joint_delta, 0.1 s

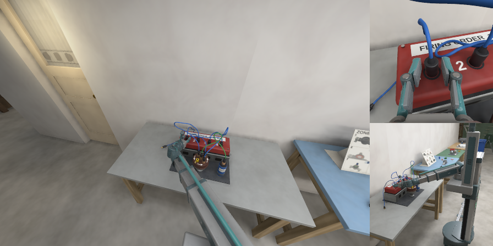R joints -41 78 80 76 -75 -50 -90, 719 349 188, 93 -19 -33, -20 -98 0, 35. Torso joints 660. Base. Camera 38 191 901, 76 19 -63, 25 -97 0

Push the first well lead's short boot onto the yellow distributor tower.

R496502499499502495499500
